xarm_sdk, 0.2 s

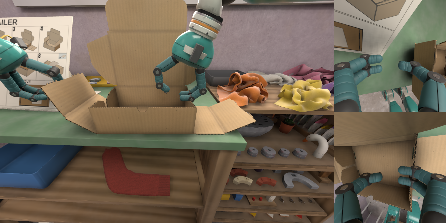R 511 -16 918, 12 36 -93, -1 -93 -36, 29, tips 0 -24 129, 12 23 131, -12 23 131. L 529 316 917, 37 -36 -86, 0 -92 39, 30, tips 0 24 129, 12 -23 131, -12 -23 131. Base. Head 0 29. Camera 197 0 1039, 88 0 -48, 0 -100 0
right.set_servo_cartesian([510.7, -15.6, 918.2, -158.9, -6.2, -2.9])
right.set_gripper_position(198)
right.move_thumb(0.0, -23.7, 129.1)
right.move_index(11.5, 23.0, 131.2)
right.move_middle(-11.5, 22.8, 130.9)
left.set_servo_cartesian([528.5, 316.0, 916.8, 155.8, -19.8, 8.5])
left.set_gripper_position(200)
left.move_thumb(0.0, 24.0, 129.1)
left.move_index(11.5, -22.6, 130.7)
left.move_middle(-11.5, -23.0, 130.6)
base.move(0.0, 0.0, 0.0)
head.move(0.0, 28.5)

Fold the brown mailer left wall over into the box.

right.set_servo_cartesian([510.7, -16.3, 910.1, -158.1, -5.6, -2.7])
right.set_gripper_position(217)
right.move_thumb(0.0, -24.1, 130.0)
right.move_index(11.5, 27.0, 133.3)
right.move_middle(-11.5, 24.8, 131.1)
left.set_servo_cartesian([529.5, 315.3, 916.9, 156.0, -19.7, 8.5])
left.set_gripper_position(202)
left.move_thumb(0.0, 23.9, 129.2)
left.move_index(11.5, -22.4, 130.6)
left.move_middle(-11.5, -23.1, 130.5)
